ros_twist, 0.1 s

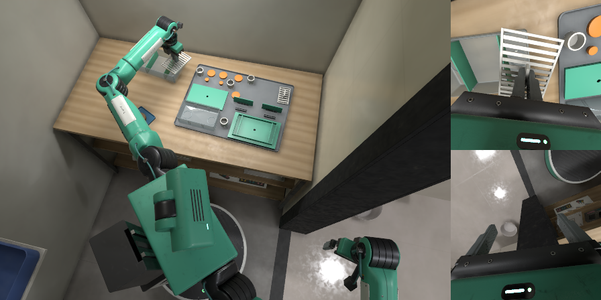R 434 -334 1092, 0 0 -100, -53 85 0, 110. L 389 807 911, 1 0 -100, 35 -94 0, 5. Base. Camera 111 -166 2014, 19 34 -92, 85 -52 -1

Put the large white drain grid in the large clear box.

right_twist: {linear: {x: 0.000, y: 0.000, z: 0.000}, angular: {x: 0.00, y: 0.00, z: 0.00}}
right_gripper: {position: 0.110}
left_twist: {linear: {x: -0.141, y: 0.176, z: -0.025}, angular: {x: -0.02, y: 0.01, z: 0.64}}
left_gripper: {position: 0.000}
cmd_vel: {linear: {x: 0.000, y: 0.000}, angular: {z: 0.00}}
